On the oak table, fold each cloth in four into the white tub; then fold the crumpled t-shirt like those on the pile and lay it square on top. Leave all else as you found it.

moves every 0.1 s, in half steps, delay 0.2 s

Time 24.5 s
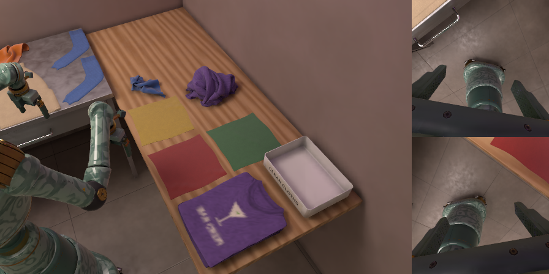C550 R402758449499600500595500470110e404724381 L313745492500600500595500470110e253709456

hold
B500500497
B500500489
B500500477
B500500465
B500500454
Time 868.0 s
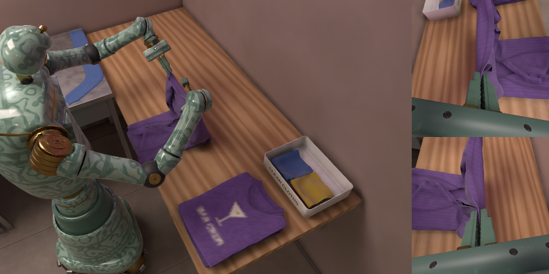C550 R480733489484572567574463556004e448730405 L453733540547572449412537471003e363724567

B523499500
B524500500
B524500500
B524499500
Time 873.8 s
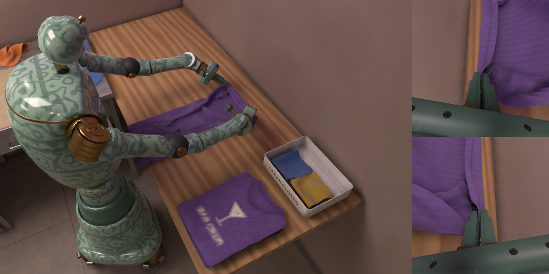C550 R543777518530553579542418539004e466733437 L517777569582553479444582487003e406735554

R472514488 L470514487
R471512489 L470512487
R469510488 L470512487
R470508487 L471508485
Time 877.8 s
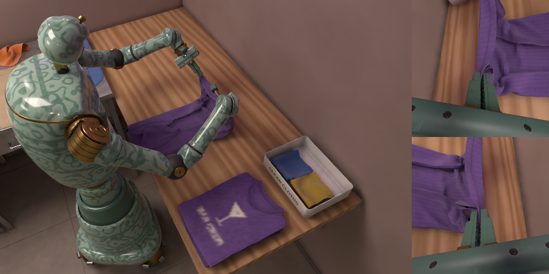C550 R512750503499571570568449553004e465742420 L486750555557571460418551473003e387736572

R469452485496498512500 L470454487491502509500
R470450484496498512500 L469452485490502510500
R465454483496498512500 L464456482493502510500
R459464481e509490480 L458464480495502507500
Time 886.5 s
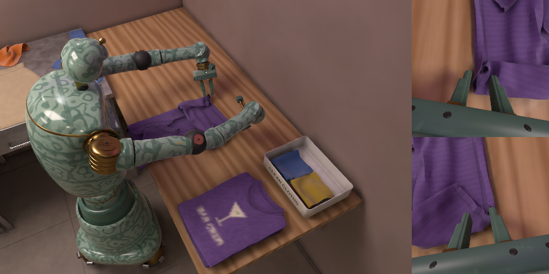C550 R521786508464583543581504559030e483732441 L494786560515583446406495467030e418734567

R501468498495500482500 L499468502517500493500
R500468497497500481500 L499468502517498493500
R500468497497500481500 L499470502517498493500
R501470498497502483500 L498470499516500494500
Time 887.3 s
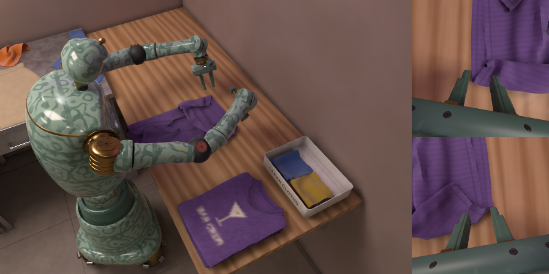C550 R522775507484591538581490558034e487731430 L495775561522591465406510467034e411732575

hold
hold
R485504504496488499500 L496506495502506504500
R474510509492474497500 L495512489505510506500
R469510510491468496500 L496514488505512506500
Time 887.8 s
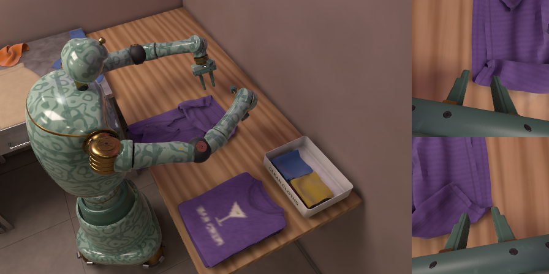C550 R523775507484591538580490559037e487731430 L496775561522591465406510467037e411732575

R469510510491468496500 L495514489505512506500
R469510510490470498500 L496514488507512507500
R468512511490470498500 L495516487507512507500
R470510511490468498500 L495516487505512506500
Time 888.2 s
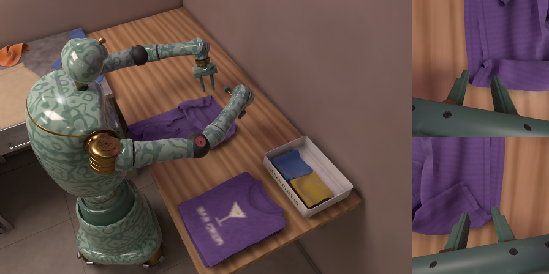C550 R517777509479593529566492574037e485730436 L495778559515593467403507475037e414732572

R471510509491468499500 L495516489505512506500
R469510510492470497500 L495514489507512507500
R471512509492472497500 L495514489507512507500
R478518507494482498500 L497518490
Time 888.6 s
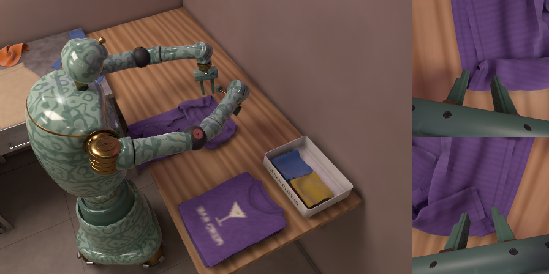C550 R511780512475595517547497588037e482729444 L494782557508595470401503484037e418732568

R487524505 L499522494
R490528503 L498522496
R492528504 L498520496
R490528503 L497522498
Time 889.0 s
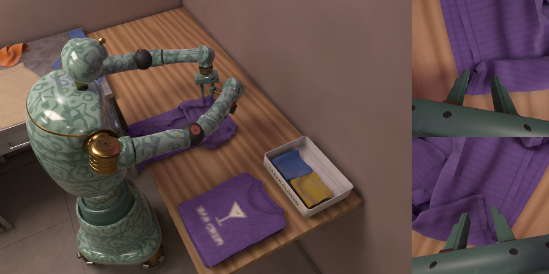C550 R506784513474596510535500594037e480731448 L493786555503596472401500490037e420732565

R490528503 L497522498
R492528504 L498522496
R493524503 L500520497
R494516501 L498512499
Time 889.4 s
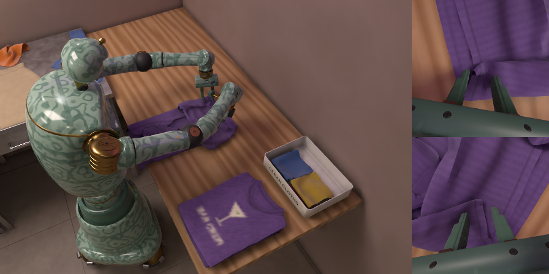C550 R505790514474596510535500594037e479734448 L493791554503596472401500489037e419735564

hold
hold
hold
hold
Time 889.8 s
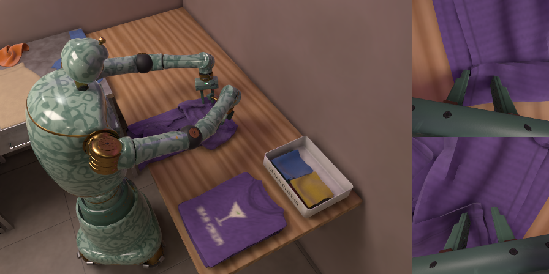C550 R504794515474596510535500594037e478736449 L493794554503596472401500489037e419736564

R500498500500500500494 L501498498500500500495
R500498500500500500489 L503498500500500500490
R499498502
R499498502500500500495 L503498500500500500493
hold
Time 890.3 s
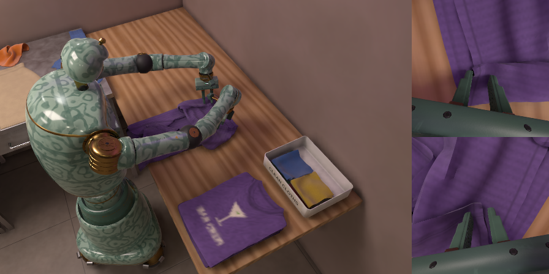C550 R504794515474596510535500594026e478736449 L493794554503596472401500489027e420736563

R499498502500500500495 L502498501500500500496
L502498501
R499498502500500500494 L503498500500500500494
hold
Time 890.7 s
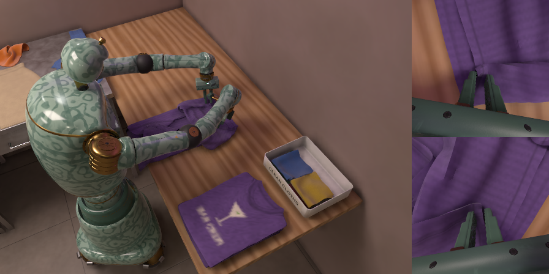C550 R504793515474596510535500594016e478735450 L494794554503596472401500489016e420736562

L503498500501500498497
R500498500
R500498500501500498490 L500498500500500500495
R499498502 L502498501
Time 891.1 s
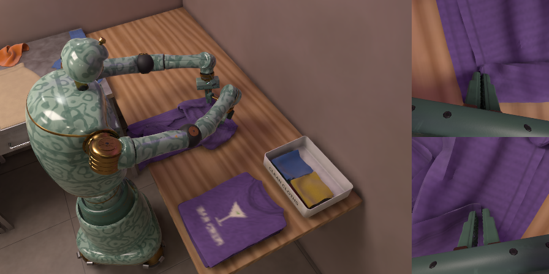C550 R504793515474596510535500594010e477735450 L495794554503596472401500489003e421735562

L503498500
hold
hold
hold
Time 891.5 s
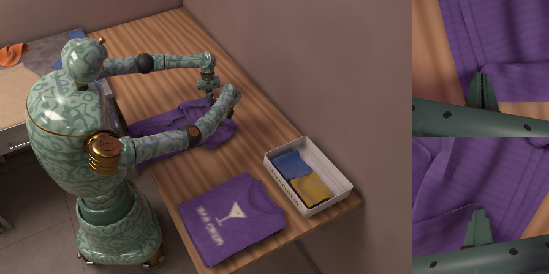C550 R504793516474596510535499594000e477735450 L495793554503596472401500490002e422735561

R500494497500500500536
R499490494
R496496495
R498506496
R498510496
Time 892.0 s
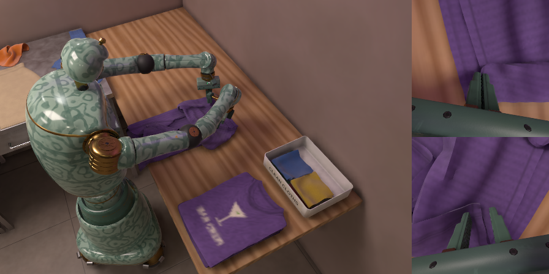C550 R504792515474596510535499594036e478735449 L495793554503596472401500489002e422735561

R497510498
hold
hold
hold
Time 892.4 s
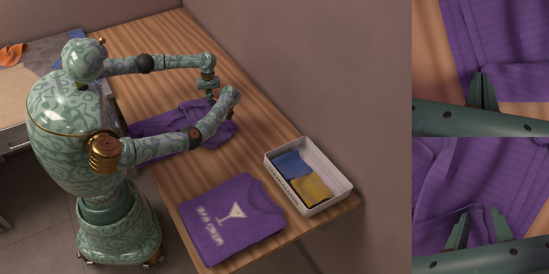C550 R503794515474596510535499594036e478736448 L495793554503596472401500489002e422735561

R500498500500500500494
hold
R498498499
hold
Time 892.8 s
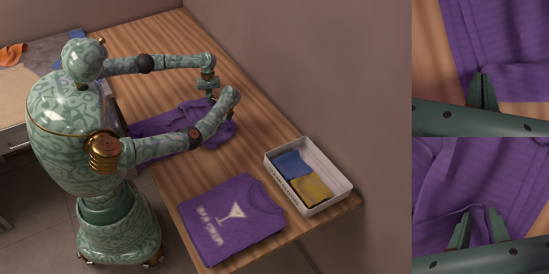C550 R503794515474596510535499594030e478736448 L495793554503596472401500489002e422735561

R500500497500500500494
Re502492501
R498500499500500500494
hold
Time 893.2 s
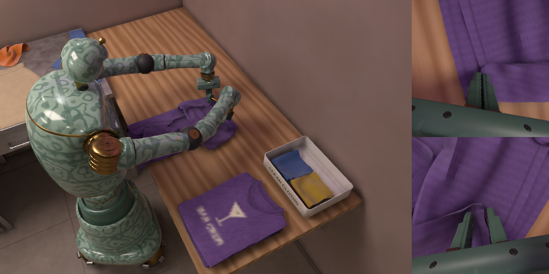C550 R503794514474596510535499594024e478736448 L495793554503596472401500489002e422735561

hold
R498498499500500500492
hold
hold
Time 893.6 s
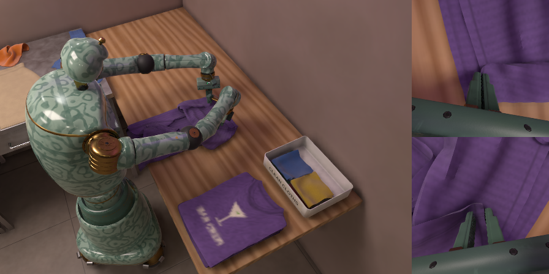C550 R503795514474596510535500594018e478736448 L495794554503596472401500489002e422734560

hold
R500498500500500500497
R498498499
R498498499500500500504
hold
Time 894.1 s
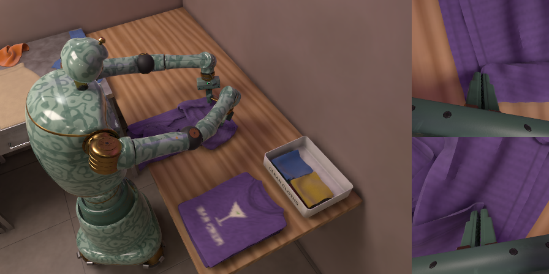C550 R503794514474596510535500594004e478736448 L495793554503596472401500489002e422734560

R498500499500500500495
hold
hold
hold
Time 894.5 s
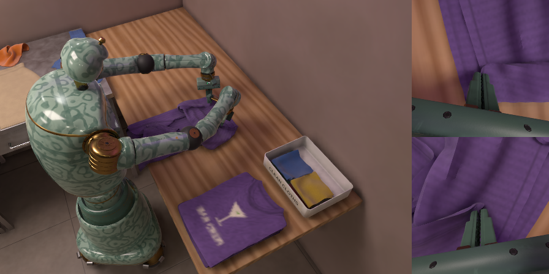C550 R503794514474596510535500594004e478736448 L495793554503596472401500489002e422734560

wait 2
R502492504501504498500 L501496498500496497500
R503484510502508497500 L503492500498494496500
R504480512504512498500 L504490501498492496500
R505480513504514498500 L506490499496490495500
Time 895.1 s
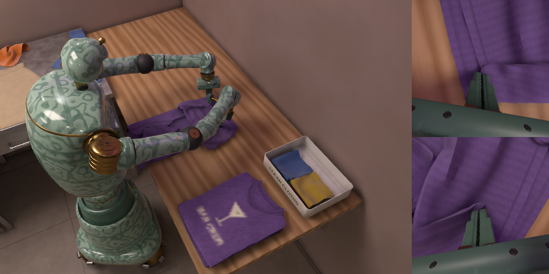C550 R504794515475596511537499593002e478735448 L495793554504596472401501488002e422735561

R510486517506518499500 L507494497497488493500
R514490522507522500500 L507494500497488493500
R514492525509526501500 L508494499497488493500
R514492525510526500500 L510496497496488492500
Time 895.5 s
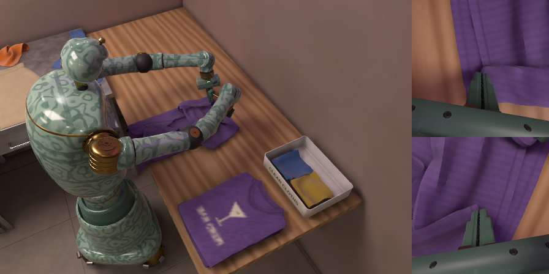C550 R505790518477596517548496588002e479734447 L497792554510595471402504480002e420735563

R516492523510526500500 L508496499497488490500e488502521
R516492523508526499500 L510496500499488492500
R518496520508526499500 L510496500499488492500
R519502515508524499500 L510498497497488493500
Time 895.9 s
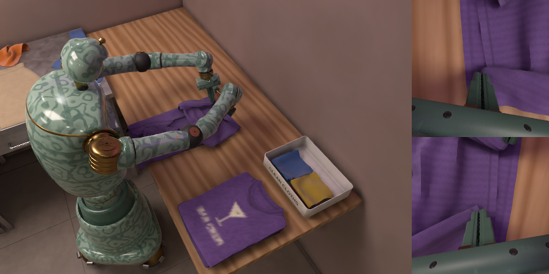C550 R509789523481594527563491577002e479734448 L499791554518594471405510472002e417736566

R519506511508524499500 L510500500497488493500
R518504513508524499500 L512500501500488493500
R518504513510522497500 L510500500500488493500
R518504513510522497500 L510500500499488492500
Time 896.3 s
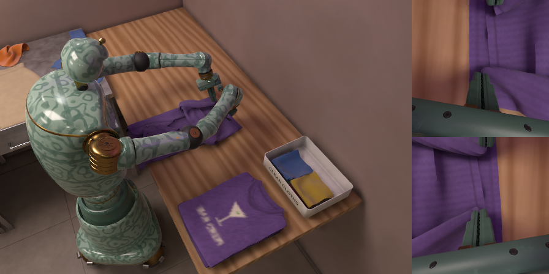C550 R513790527487593535576487564002e479734448 L501791554525592471408513464002e416737568

R519506511508524496500 L510502500499490492500
R519504511507522497500 L510500500500490493500
R511502505506514499500
L501498498
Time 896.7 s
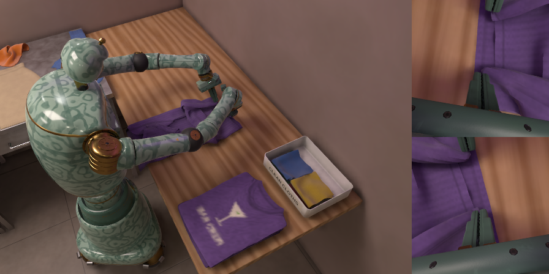C550 R517791529496591541585482549002e479736446 L504791554532591473412518456002e414739569

hold
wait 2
R498498499
R499498492 L500498490 B502501502
R499498480500502500500 L499500480 B504504504
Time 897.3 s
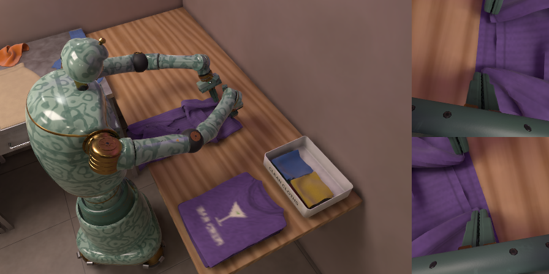C550 R518791530497590543587481545002e479737446 L504791554534590474413519455002e414739569

R500500468500504500500 L501500471500502500500 B507506506
R499500463e518506449 L502500465498504499500 B509507508
R500500461500502500500 L502500462500504500500 B509508509
R499500463500502500500 L501500464 B508507508
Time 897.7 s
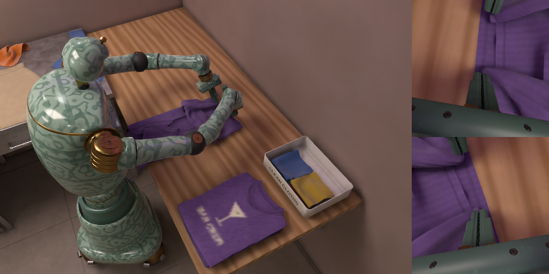C550 R518791529498590543587481545002e482738443 L504791554534590474413519454002e413740571

R497498473500502500500 L500498476500502500500 B506505506
R499498484 L500498486 B504503503
L499498494
hold
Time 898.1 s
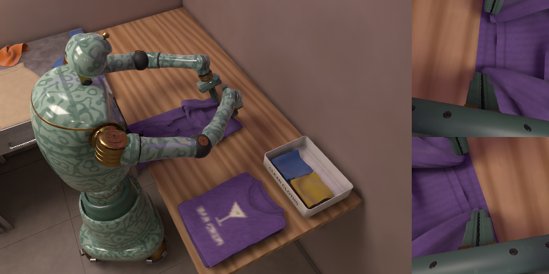C550 R518791530498590543587480545002e487739441 L504791554534590474413519454002e414740575

hold
hold
hold
R502502501499498502500 L500502500498500503500
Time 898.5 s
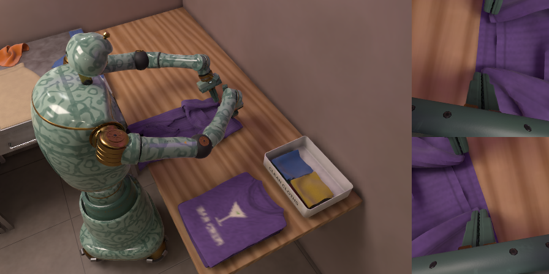C550 R518791530497590543587481546002e487739441 L505791554534590474413519454002e414740575

R500506503497496505500 L500504500497500505500
R502508504495496507500 L501506498497500505500
R502506504497496505500 L500506500498500506500
R502506504497496505500 L500506500497500508500
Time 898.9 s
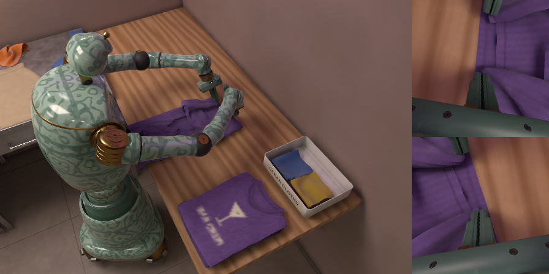C550 R518792530494591542586483548002e487739443 L505792554531591472413516454002e415740574

R503506502495496504500 L501506498497500508500
R500504503
L500500500
hold
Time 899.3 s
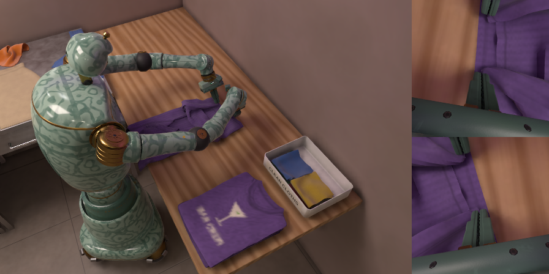C550 R519794531490592539585488551002e485738449 L505794554527592470412510454002e418739571

hold
R500498497500500503510 L497498500499500502510
R498494496499500504520 L494496501498500503519
R496488495497500505500 L494490501497500505500
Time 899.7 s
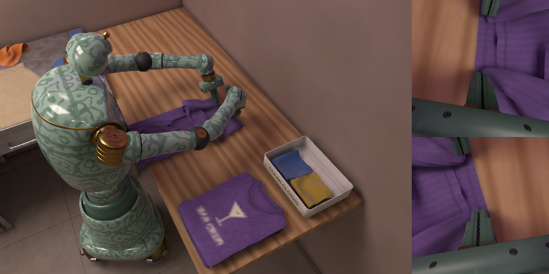C550 R519794531490592539585488551003e485738449 L505794554526592470412510454002e418739570

R496486495497498505510 L493486500497500505509
R498486496497498505500 L493484500497500505500
R498486496497498508524 L492486501497500508520
R501488496496496509500 L493490503497500508500
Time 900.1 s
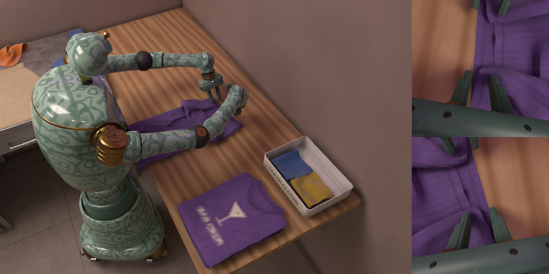C550 R519792530486592537585492552032e485736450 L504792554523592468411506454030e419738570

R502492497495496511500 L493492503497500508500
R500496497 L493496503497500505500
R498496499
L498498499
